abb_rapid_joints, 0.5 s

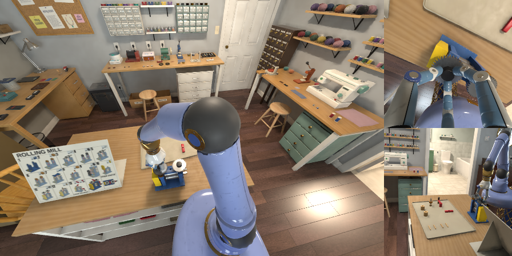R joints -34 17 6 118 -2 45 132, 361 246 175, 0 0 -100, -1 -100 0, 24, tips 0 -20 147, 16 10 146, -18 10 147. Torso joints 579. Base. Camera 19 137 785, 69 -12 -72, -17 -98 0
MoveAbsJ [-33.8,17.2,6.0,118.0,-2.2,44.8,131.9], vmax, fine, tool0;
g_MoveTo 24.0;
Set_thumb [0.0,-20.5,146.7];
Set_index [16.4,9.8,146.3];
Set_middle [-18.1,9.6,147.1];
Set_torso [578.7];
Set_base [0.0,0.0,0.0];

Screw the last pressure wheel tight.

MoveAbsJ [-34.0,17.1,5.9,118.0,-2.4,44.8,132.8], vmax, fine, tool0;
g_MoveTo 32.7;
Set_thumb [0.0,-26.2,146.5];
Set_index [21.5,12.9,146.3];
Set_middle [-23.3,12.6,147.2];
Set_base [0.0,0.1,0.0];
